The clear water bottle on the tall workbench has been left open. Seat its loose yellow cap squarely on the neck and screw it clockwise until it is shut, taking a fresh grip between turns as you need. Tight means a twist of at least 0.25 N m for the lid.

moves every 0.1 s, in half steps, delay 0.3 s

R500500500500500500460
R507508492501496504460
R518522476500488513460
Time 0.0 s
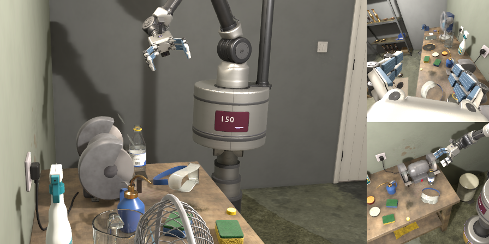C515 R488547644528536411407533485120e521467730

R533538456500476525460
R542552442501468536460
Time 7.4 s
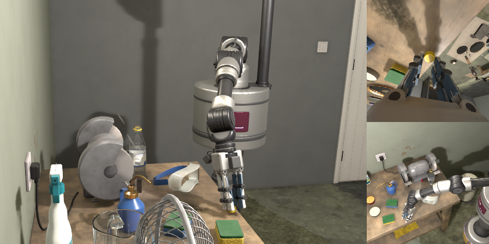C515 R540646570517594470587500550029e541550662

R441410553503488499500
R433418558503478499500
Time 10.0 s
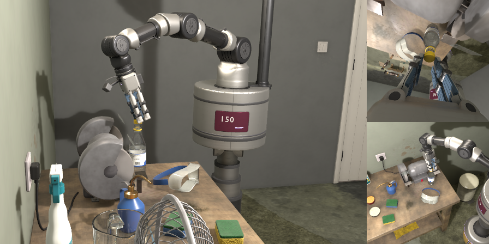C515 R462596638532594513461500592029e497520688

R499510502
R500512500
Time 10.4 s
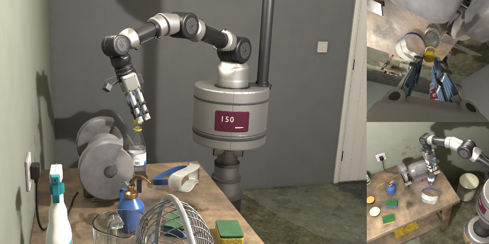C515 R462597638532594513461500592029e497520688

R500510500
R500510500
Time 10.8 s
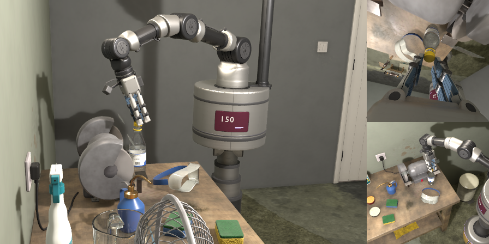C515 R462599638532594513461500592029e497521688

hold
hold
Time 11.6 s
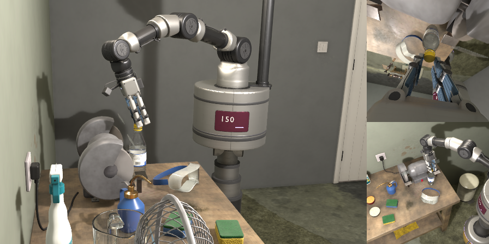C515 R463600638532594510470500596029e497520689

R497512491500608500500
R495512490501608498500
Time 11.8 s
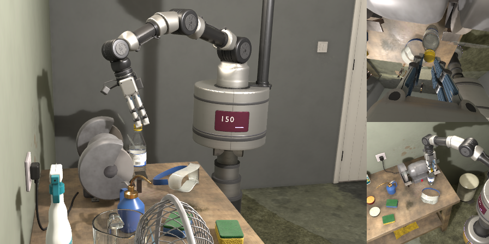C515 R463601637534594502494500600029e496516691

R494512492499610497500
R494512494498610499500
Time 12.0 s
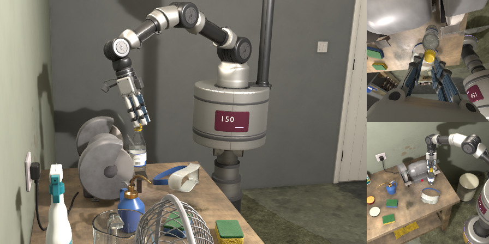C515 R463601636532594490529500596028e497509695

R491512495500610500500
R491512495500608500500
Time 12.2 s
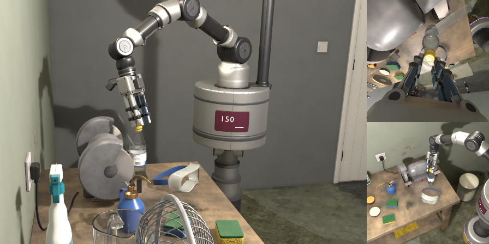C515 R462601636527594479562500579028e498503698

R490512497500604500500
R492512499500596500500
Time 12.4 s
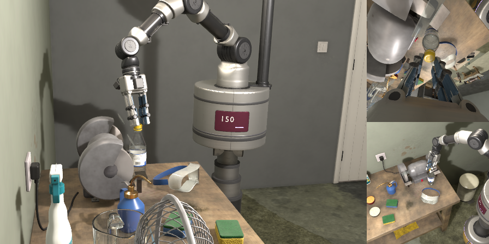C515 R462601635517594470586500550028e501496701

R491512501498588499500
R491512501500580500500
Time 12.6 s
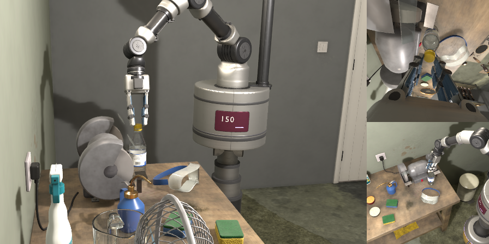C515 R461601635505594466599500515028e505492702

R493512502500576500500
R495512503500574500500
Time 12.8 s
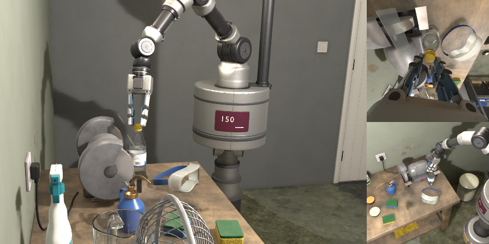C515 R460601635491594467597500474028e509488702

R494512504499572502500
R494512504500572500500
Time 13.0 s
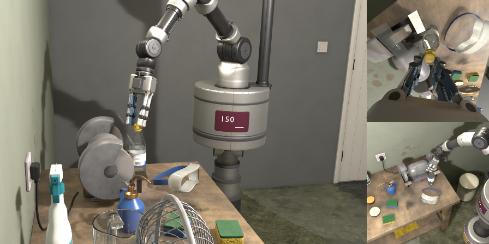C515 R459601635485594469589500455028e511488701

R494514504500580500500
R496516507500588500500
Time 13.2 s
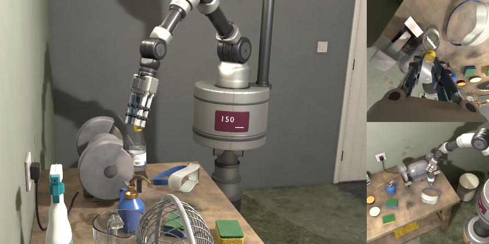C515 R459601635478594474575500434028e513487700

R497520510499596502500
R497522510499602502500
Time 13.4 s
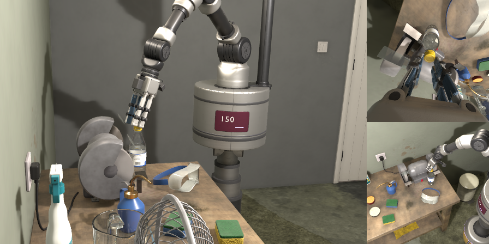C515 R458601636472594480557500418028e514488698

R497526510499602502500
R499530510501592503500
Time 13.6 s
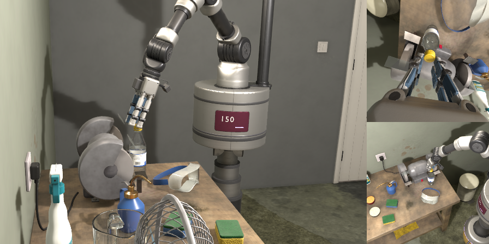C515 R458601636468594489531500405028e516490695

R499532510501574503500
R499536508501552503500
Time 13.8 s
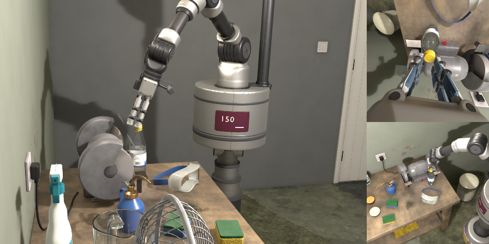C515 R458601637466594501497500400028e516493692

R498538508501532503500
hold
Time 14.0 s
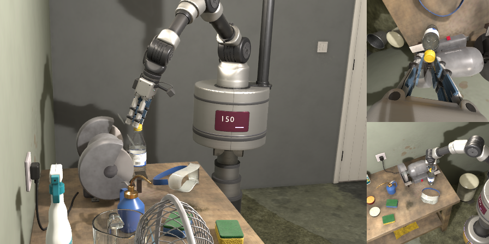C515 R458601638468594512465500406028e516497688

hold
hold
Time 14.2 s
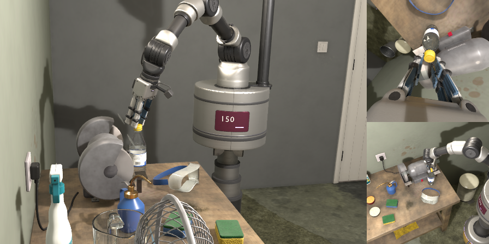C515 R458601638470594518448500415028e515500686

R496538505502506501500
R498538506502512501500
